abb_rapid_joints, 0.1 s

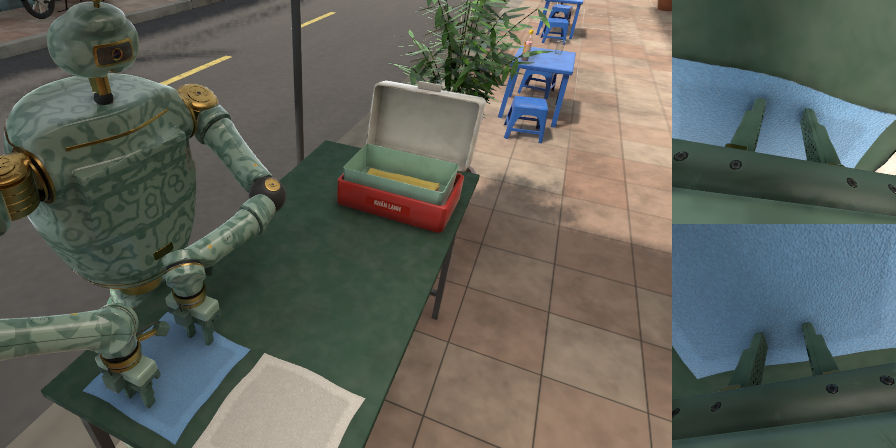R joints 86 62 -110 121 -135 79 -55, 378 -276 15, 0 1 -100, 99 13 0, 40. L joints 71 -4 -93 88 96 -107 44, 364 -96 15, 0 0 -100, 99 13 0, 40. Torso joints 294. Base. Camera 998 -529 854, -43 69 -59, 84 54 2
T_ROB_R: MoveAbsJ [86.2,61.6,-109.6,121.0,-135.0,79.2,-54.9], vmax, fine, tool0;
T_ROB_R: g_MoveTo 40.2;
T_ROB_L: MoveAbsJ [71.1,-3.7,-92.8,87.6,96.0,-107.0,44.0], vmax, fine, tool0;
T_ROB_L: g_MoveTo 40.3;
Set_torso [293.8];
Set_base [0.0,0.0,0.0];

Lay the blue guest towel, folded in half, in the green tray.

T_ROB_R: MoveAbsJ [85.8,61.6,-109.6,120.7,-135.1,78.7,-54.8], vmax, fine, tool0;
T_ROB_L: MoveAbsJ [70.8,-3.9,-92.9,87.1,95.4,-106.6,43.6], vmax, fine, tool0;
Set_base [0.0,-0.1,0.0];
